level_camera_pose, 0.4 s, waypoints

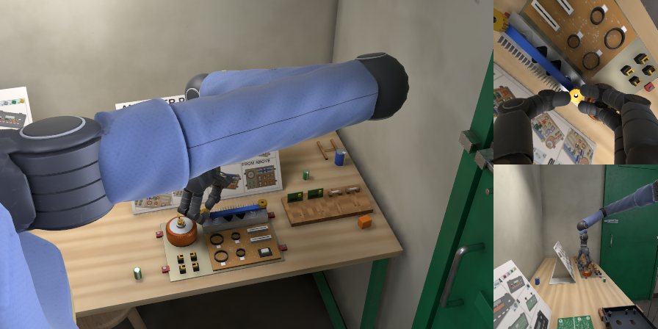R -114 1121 1118, 0 100 0, -57 0 -82, 12, tips 0 -19 159, 15 16 161, -15 15 161. Base. Camera 1180, 0 65 76, 100 1 0
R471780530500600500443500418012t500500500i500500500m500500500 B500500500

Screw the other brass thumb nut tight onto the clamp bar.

R472780529500600500402500481000t500515491i500486493m500487493
